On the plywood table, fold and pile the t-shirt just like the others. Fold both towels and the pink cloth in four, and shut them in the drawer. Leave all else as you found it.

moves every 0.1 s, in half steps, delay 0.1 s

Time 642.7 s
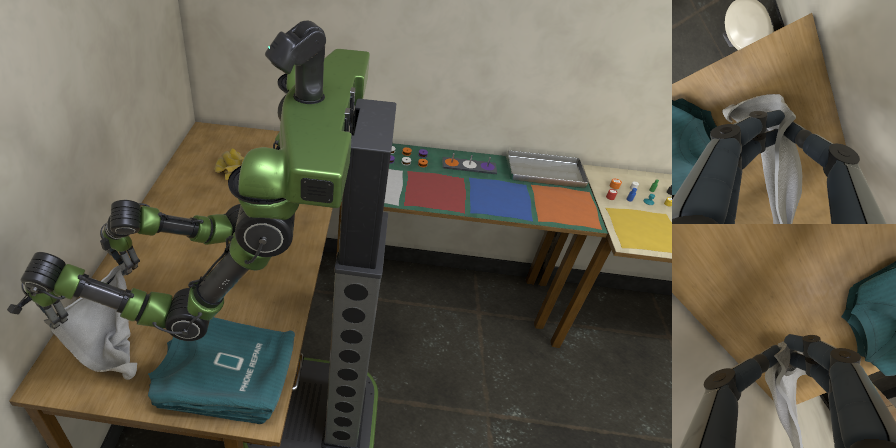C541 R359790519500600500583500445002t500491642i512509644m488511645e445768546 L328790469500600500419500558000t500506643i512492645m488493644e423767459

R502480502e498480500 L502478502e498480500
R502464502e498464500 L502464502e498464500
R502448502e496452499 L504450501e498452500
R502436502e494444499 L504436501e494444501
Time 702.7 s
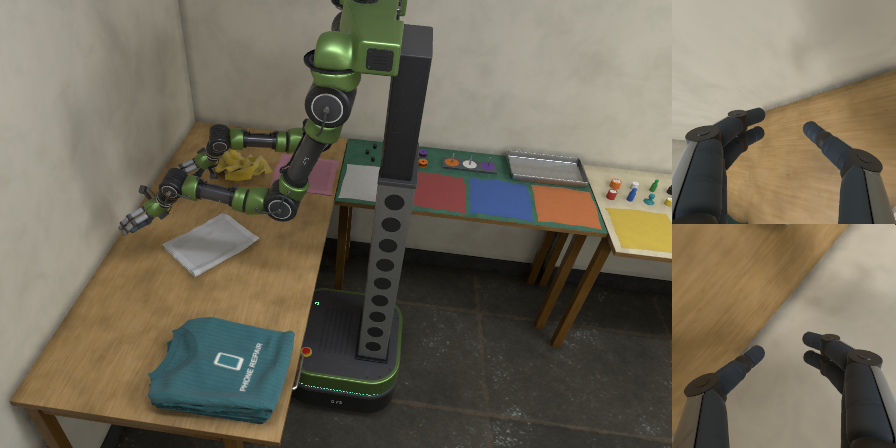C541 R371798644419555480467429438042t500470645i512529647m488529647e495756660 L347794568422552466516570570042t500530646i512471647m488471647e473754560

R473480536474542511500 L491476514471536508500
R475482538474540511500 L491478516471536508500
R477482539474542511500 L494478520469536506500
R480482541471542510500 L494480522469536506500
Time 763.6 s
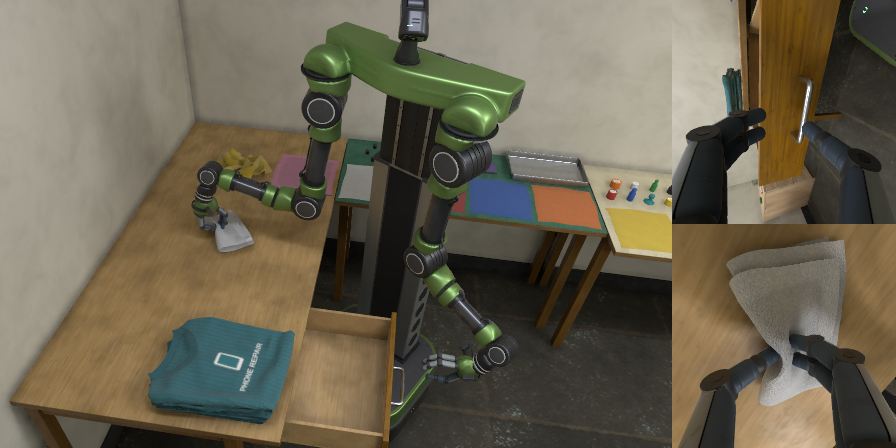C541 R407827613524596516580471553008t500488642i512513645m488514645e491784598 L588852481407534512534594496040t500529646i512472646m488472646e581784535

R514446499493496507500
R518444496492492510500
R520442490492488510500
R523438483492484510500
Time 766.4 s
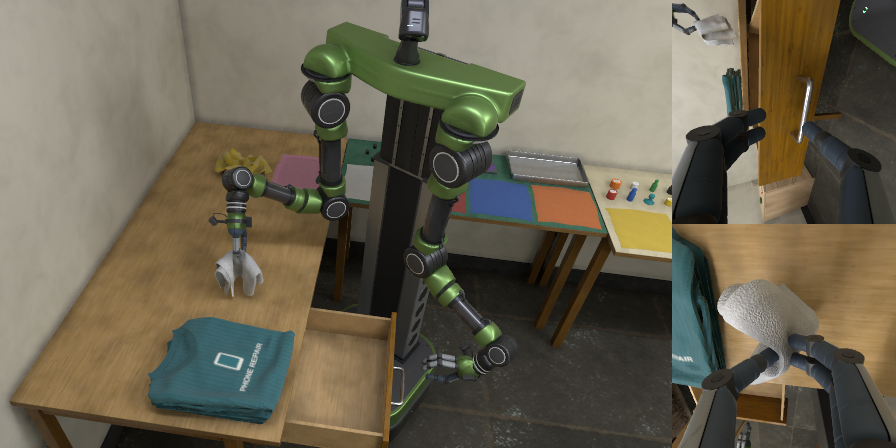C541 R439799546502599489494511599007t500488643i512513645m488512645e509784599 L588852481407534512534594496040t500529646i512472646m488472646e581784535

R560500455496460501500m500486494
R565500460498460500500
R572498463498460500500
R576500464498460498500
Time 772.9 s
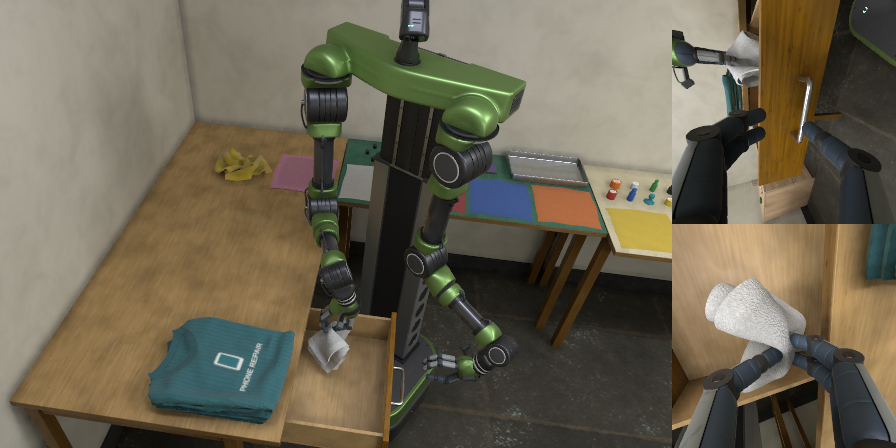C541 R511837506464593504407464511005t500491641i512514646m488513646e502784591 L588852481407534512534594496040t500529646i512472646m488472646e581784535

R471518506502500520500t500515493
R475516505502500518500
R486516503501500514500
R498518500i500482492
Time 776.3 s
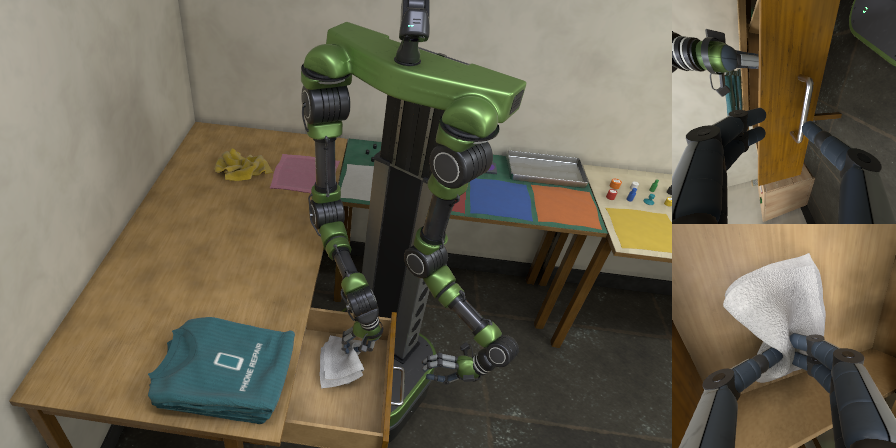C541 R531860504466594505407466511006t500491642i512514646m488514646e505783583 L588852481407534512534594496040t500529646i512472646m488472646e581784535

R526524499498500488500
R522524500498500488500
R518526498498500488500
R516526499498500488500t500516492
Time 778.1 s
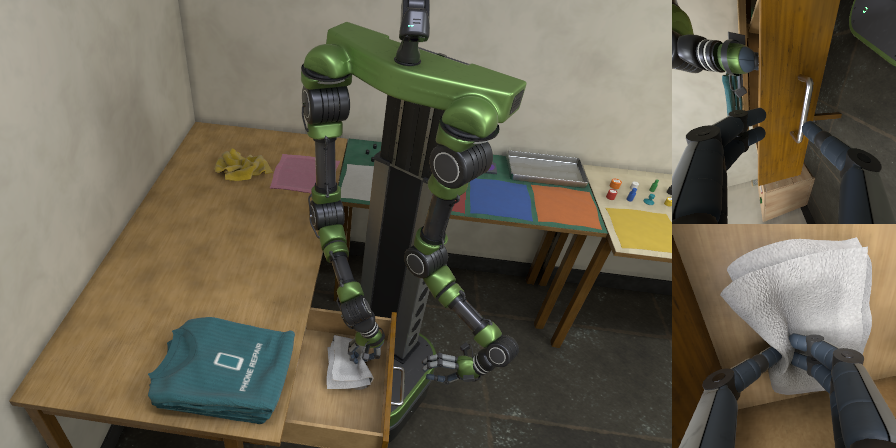C541 R537869503485599502402485512006t500490642i512513646m488513646e505783583 L588852481407534512534594496040t500529646i512472646m488472646e581784535

R492462502498500490500
R492460502498500490500
R493458504498500490500
R495454503500500490500
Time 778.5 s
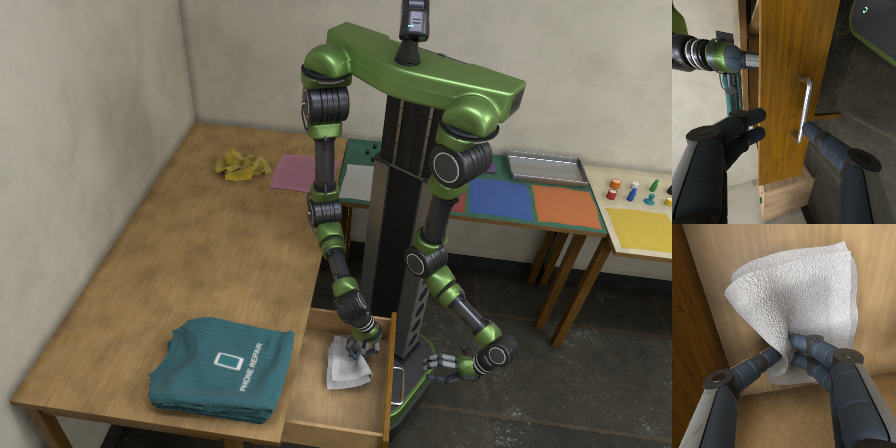C541 R536863503490599501401490512006t500490642i512513646m488513646e503784586 L588852481407534512534594496040t500529646i512472646m488472646e581784535

R496452501500500488500
R498452502500500488500
R498452500498500488500
R498450500498500488500
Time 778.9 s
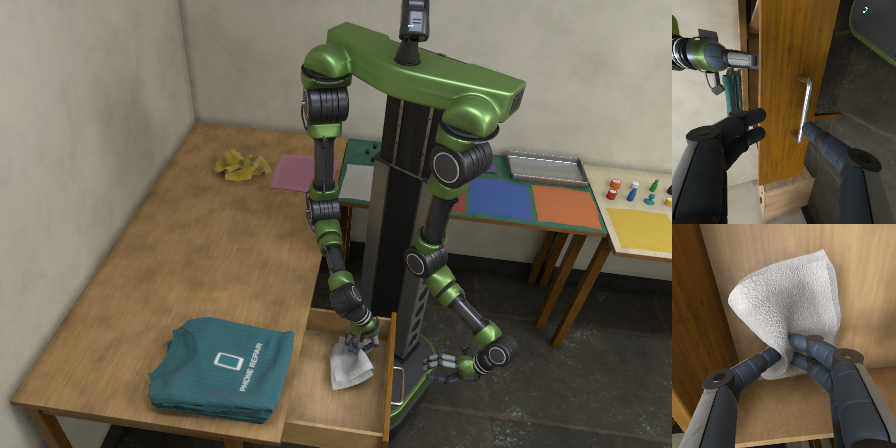C541 R536856503496600501401496512006t500490642i512513646m488513645e503784588 L588852481407534512534594496040t500529646i512472646m488472646e581784535

R500450500498500488500
R502452500500500488500
R502454500500500488500
R504456499500498488500
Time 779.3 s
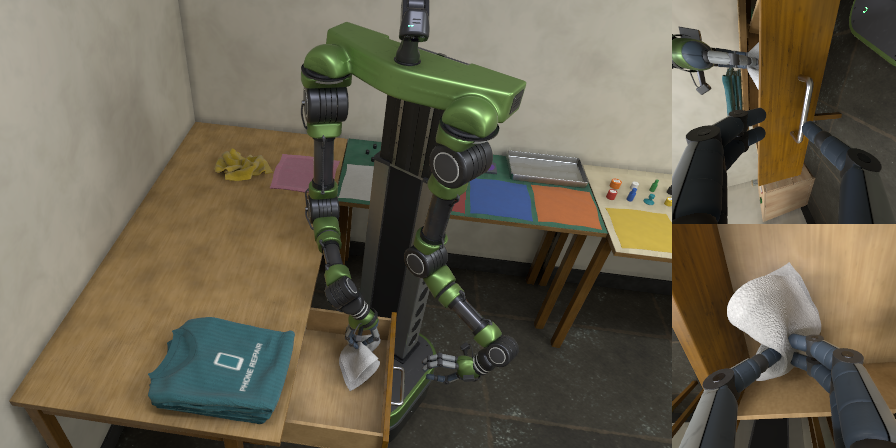C541 R536847503503600500401503512006t500489643i512512646m488513645e502784590 L588852481407534512534594496040t500529646i512472646m488472646e581784535

R504460499498498490500
R505462497498500490500
R504466499498500492500
R504470497499500494500
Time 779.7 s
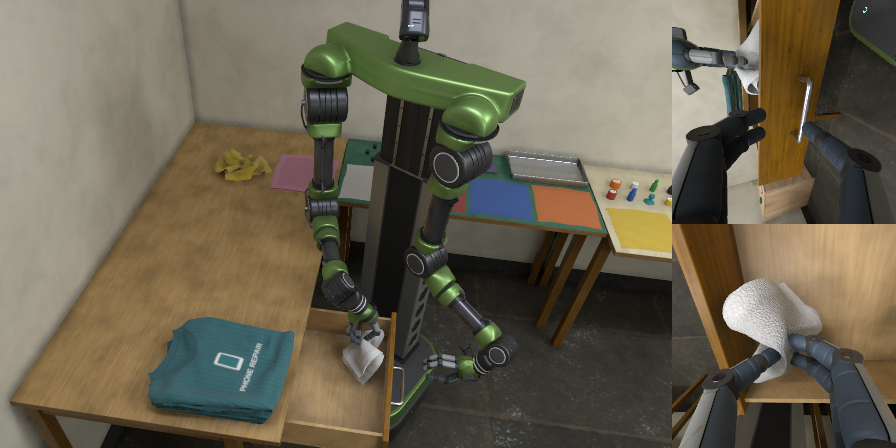C541 R537841502509600499401509512006t500489643i512512645m488512645e502784590 L588852481407534512534594496040t500529646i512472646m488472646e581784535

R504480499
R502490500500500498500t500518491
R500496502500500498500
R500498502
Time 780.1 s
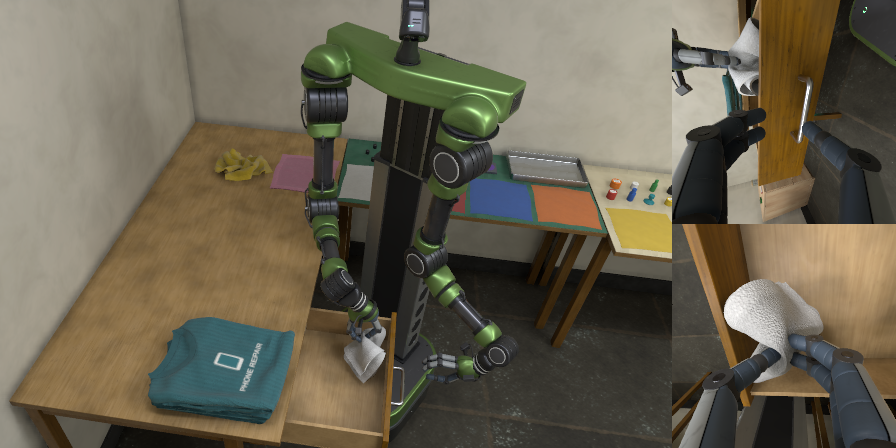C541 R538839502510599499401510512006t500489643i512512645m488512645e502784590 L588852481407534512534594496040t500529646i512472646m488472646e581784535

hold
hold
hold
hold
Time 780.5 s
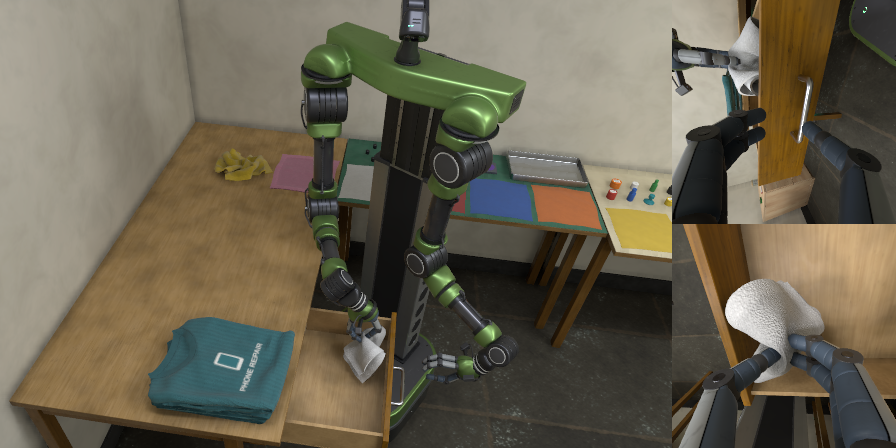C541 R538839502510599499401511512006t500489643i512512645m488512645e502784590 L588852481407534512534594496040t500529646i512472646m488472646e581784535

hold
hold
hold
hold
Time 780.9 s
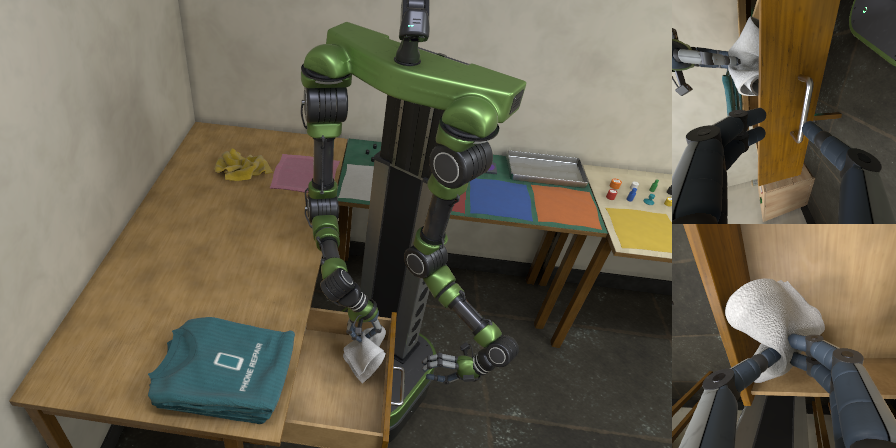C541 R538839502510599499401511512006t500489643i512512645m488512645e502784590 L588852481407534512534594496040t500529646i512472646m488472646e581784535

hold
hold
hold
hold
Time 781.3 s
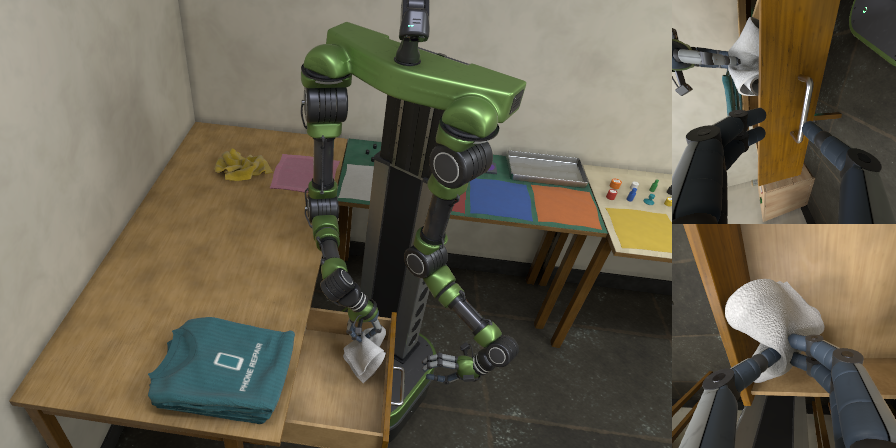C541 R538839502510599499401510512006t500489643i512512645m488512645e502784590 L588852481407534512534594496040t500529646i512472646m488472646e581784535

hold
hold
hold
R498506502
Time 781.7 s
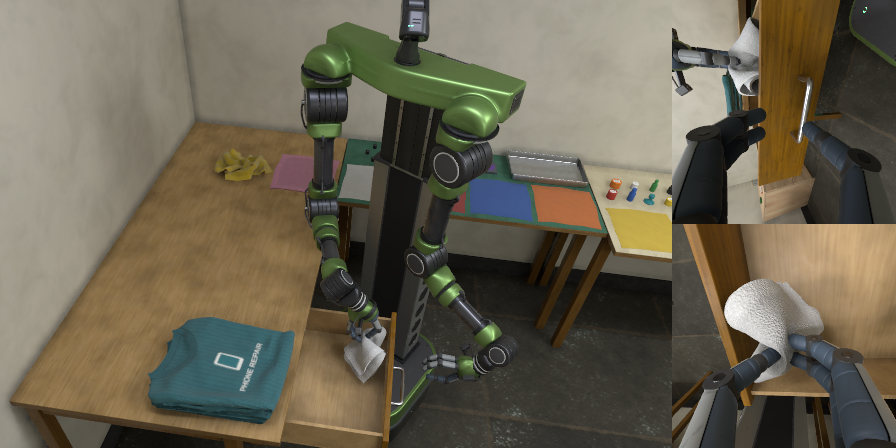C541 R538839502510599499401510512006t500489643i512512645m488512645e502784590 L588852481407534512534594496040t500529646i512472646m488472646e581784535

R497512505500500498500
R493518506499500496500
R493520506
R491522506499500494500
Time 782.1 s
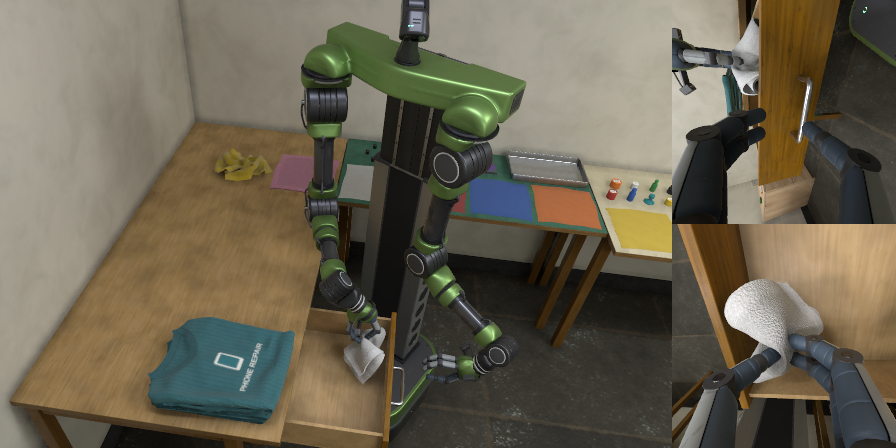C541 R537841502512599499401512512006t500489643i512512645m488512645e502784591 L588852481407534512534594496040t500529646i512472646m488472646e581784535

R489522504
R487522505
R484522503
R483524506
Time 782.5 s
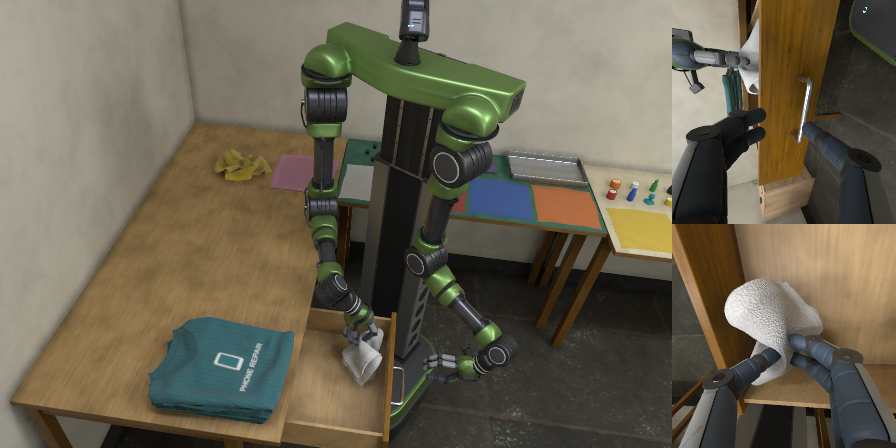C541 R535845503514599499402514512006t500489643i512512645m488512645e501784591 L588852481407534512534594496040t500529646i512472646m488472646e581784535

R478522504
R475522505
R473522506
R473522506
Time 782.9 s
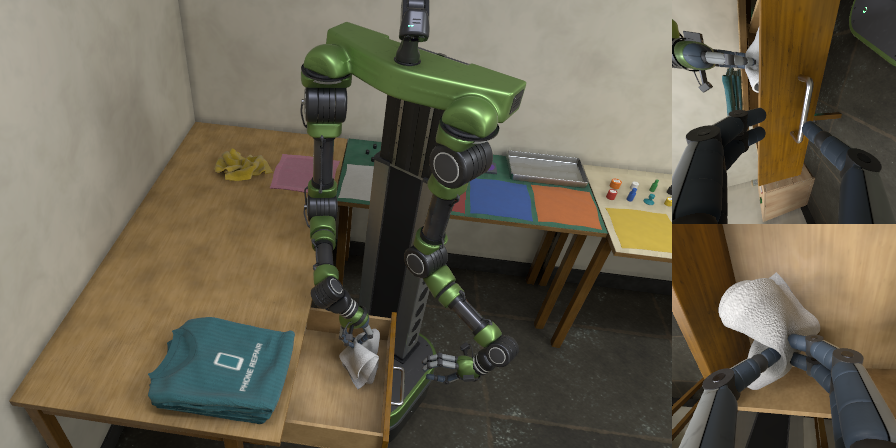C541 R531849503514599498402514512006t500489643i512512645m488512645e501784592 L588852481407534512534594496040t500529646i512472646m488472646e581784535

R473522506
R473524506
R473524506
R475524505500500502500
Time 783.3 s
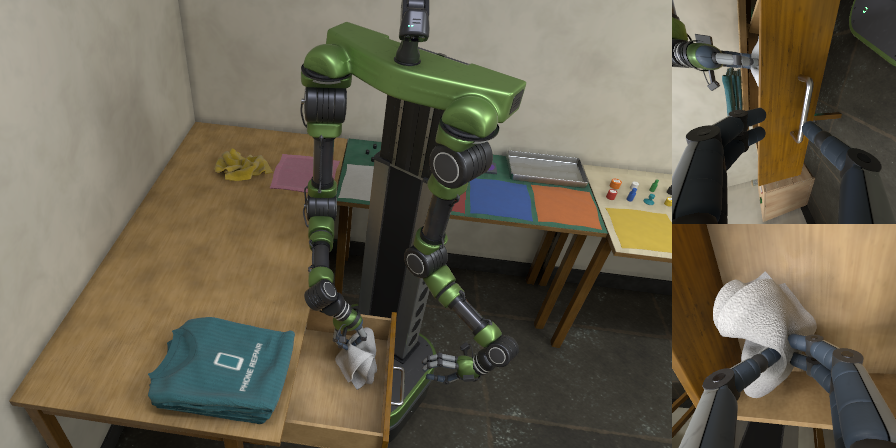C541 R527853504514599498402514512006t500489643i512512645m488512645e501784592 L588852481407534512534594496040t500529646i512472646m488472646e581784535

R475524505501500504500
R474524503
R475526505499498504500
R476526505499498504500
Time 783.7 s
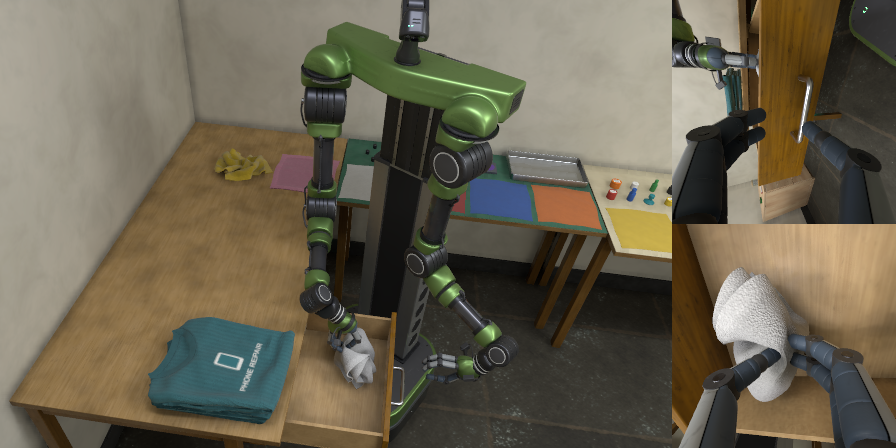C541 R523857504512599499401512512006t500489643i512512645m488512645e501784591 L588852481407534512534594496040t500529646i512472646m488472646e581784535

R476526505499500506500
R478526504
R480524504501500506500
R482524504501500506500
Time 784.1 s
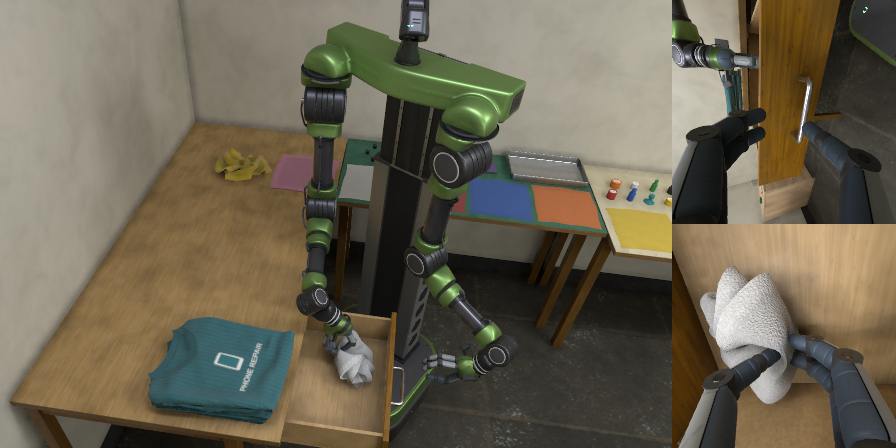C541 R519862505509600499401509512006t500489643i512512645m488512645e501784591 L588852481407534512534594496040t500529646i512472646m488472646e581784535

R482524504500500508500
R484524503500500508500
R484524503500500508500
R486522503500498508500
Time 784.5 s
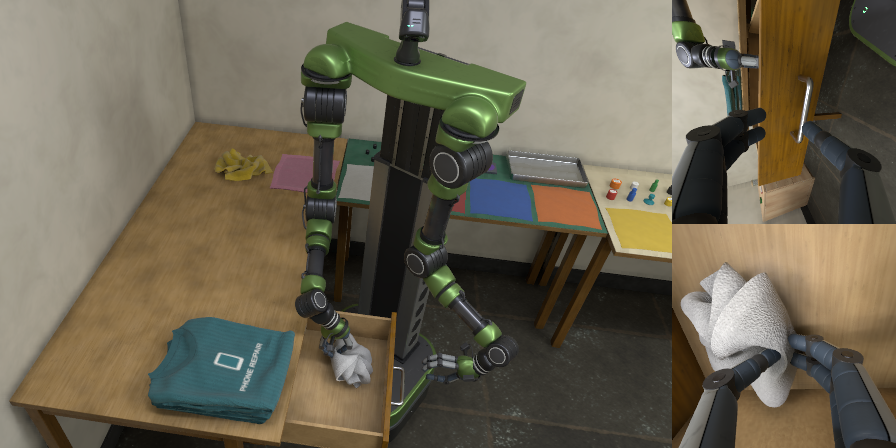C541 R516866505505600499401505512006t500489643i512512646m488512645e501784590 L588852481407534512534594496040t500529646i512472646m488472646e581784535

R488522502502498508500
R491520504501500506500
R490518502501500506500
R493512504
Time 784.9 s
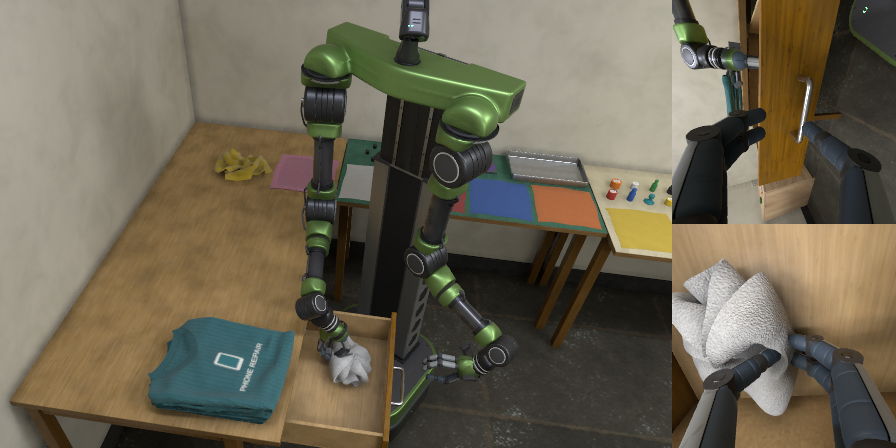C541 R515869505501600500401501512006t500490643i512512646m488513645e500784589 L588852481407534512534594496040t500529646i512472646m488472646e581784535

hold
R498502502
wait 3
R502500502
R506492501
R514484499500500502500
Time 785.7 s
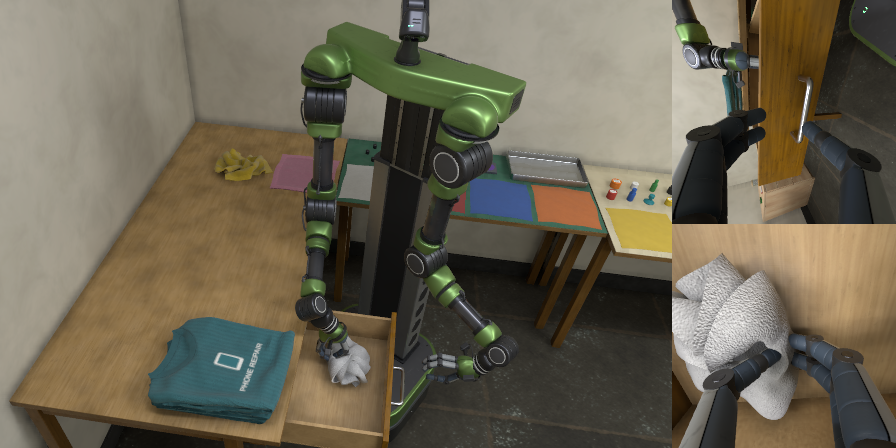C541 R514870505500600500401500512006t500490643i512512646m488513645e500784588 L588852481407534512534594496040t500529646i512472646m488472646e581784535

R520476498
R524470497
R526466497498500502500
R525462495499500504500
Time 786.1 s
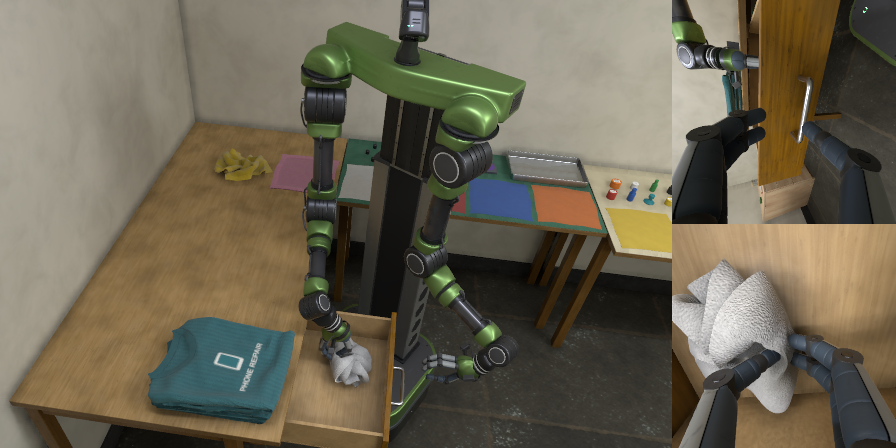C541 R517866505499600500401499512006t500490643i512512646m488513645e501784589 L588852481407534512534594496040t500529646i512472646m488472646e581784535

R527462494
R527460492501500504500
R525458491
R520454490501500504500
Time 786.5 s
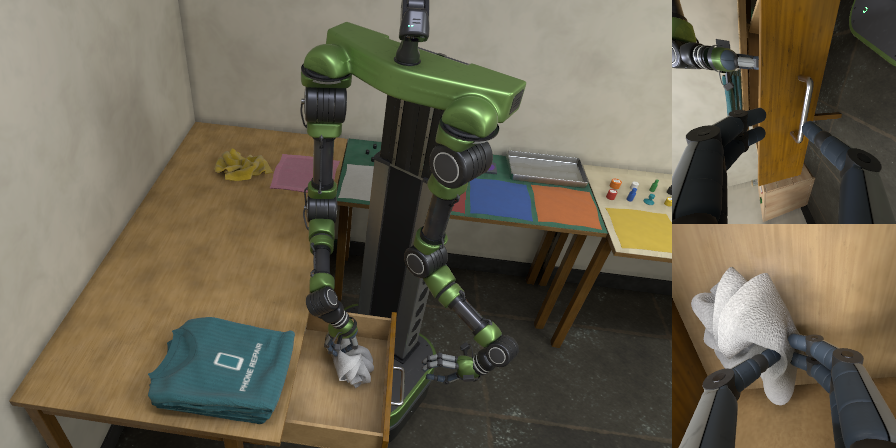C541 R521860504497600500401497512006t500490643i512512646m488513645e501784589 L588852481407534512534594496040t500529646i512472646m488472646e581784535

R514452489
R510452488501500504500
R505450485501500506500
R502446481500498510500
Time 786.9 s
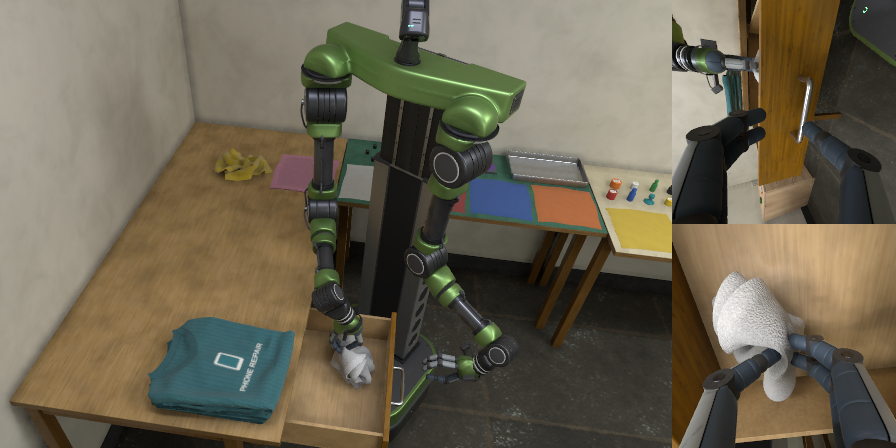C541 R524853502495600501401495512006t500490643i512512646m488513646e502784588 L588852481407534512534594496040t500529646i512472646m488472646e581784535

R499440476500498512500
R498438470500500512500
R497438464502500512500
R496442460503500514500
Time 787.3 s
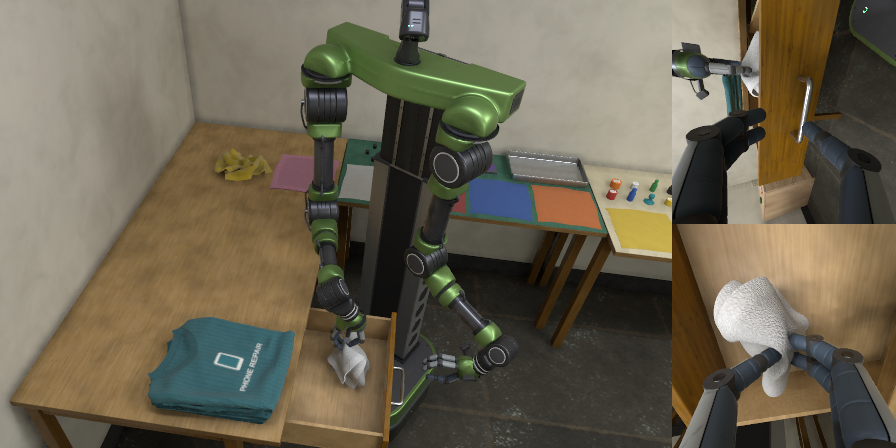C541 R523843497489599501401489512006t500490642i512513646m488513646e502783584 L588852481407534512534594496040t500529646i512472646m488472646e581784535

R495450456503500514500
R495460456501500514500
R493474456501500514500
R491486457501500514500
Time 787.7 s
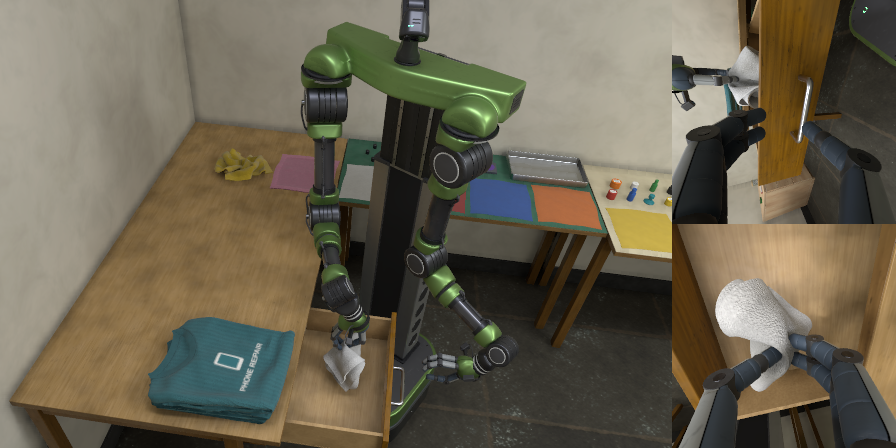C541 R523836490482598502402481512005t500490642i512513646m488513646e504782575 L588852481407534512534594496040t500529646i512472646m488472646e581784535

R483494457501500516500
R477498456501498516500
R469500455501498516500
R463500457501500514500
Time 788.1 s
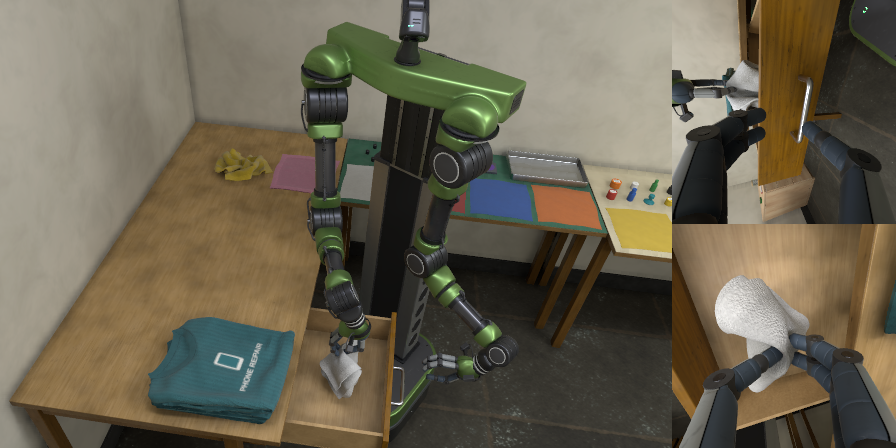C541 R520835483473596503404473512005t500491642i512513646m488513646e505780567 L588852481407534512534594496040t500529646i512472646m488472646e581784535

R459502459501500514500
R458502462501500514500
R458502464501500514500
R462502465501500514500
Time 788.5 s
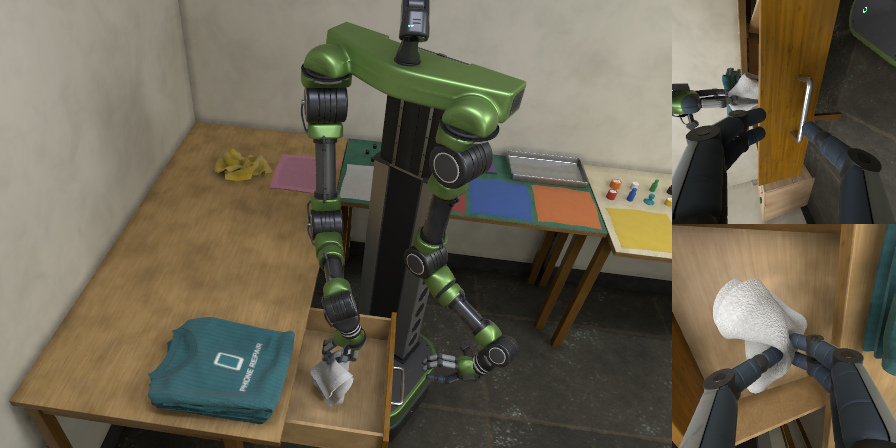C541 R513835476466594504407465511005t500491642i512513646m488513646e505777560 L588852481407534512534594496040t500529646i512472646m488472646e581784535

R465504468501500514500
R469506469500498512500
R472510475500498510500
R475512477500500508500
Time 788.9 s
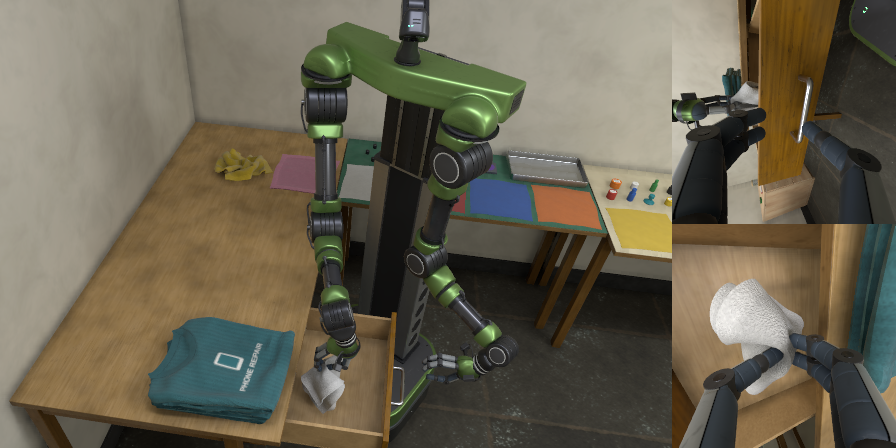C541 R507836470459591505410459511005t500491642i512513646m488514646e505775555 L588852481407534512534594496040t500529646i512472646m488472646e581784535

R478514482500500508500
R480514484
R486510491
R493504495500500502500m500483492
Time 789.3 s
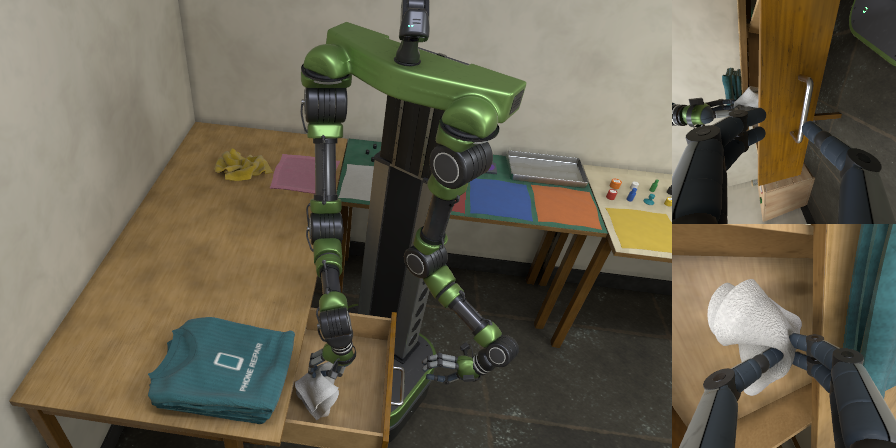C541 R504839467456589505411455511005t500491642i512513646m488514646e505773551 L588852481407534512534594496040t500529646i512472646m488472646e581784535

hold
hold
hold
hold
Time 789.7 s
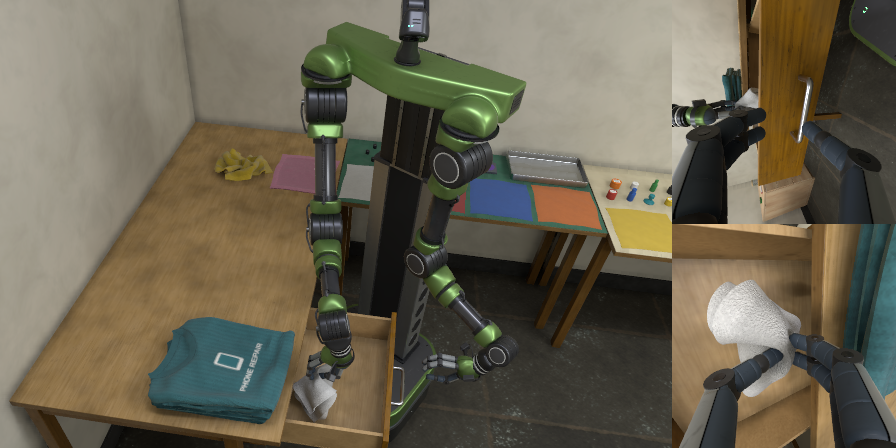C541 R503839466455589506411455511005t500491642i512513646m488514646e505773551 L588852481407534512534594496040t500529646i512472646m488472646e581784535

hold
hold
hold
hold
